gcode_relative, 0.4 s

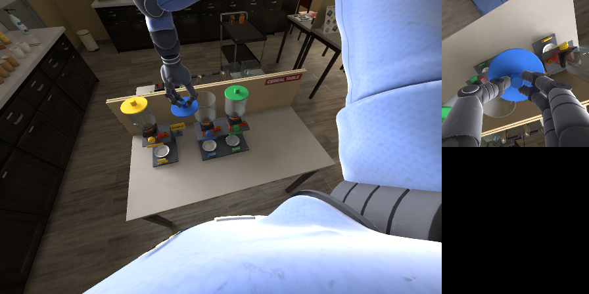R 688 -1 491, 6 -3 -100, 47 88 0, 15, tips 0 -20 176, 15 20 178, -15 17 178. Base. Head -15 56. Camera 127 -23 930, 54 -14 -83, -26 -97 0

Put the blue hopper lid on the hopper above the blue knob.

G91 G1 X39.3 Y-56.1 Z14.1 A-0.3 B-0.3 C0.1 S0.9
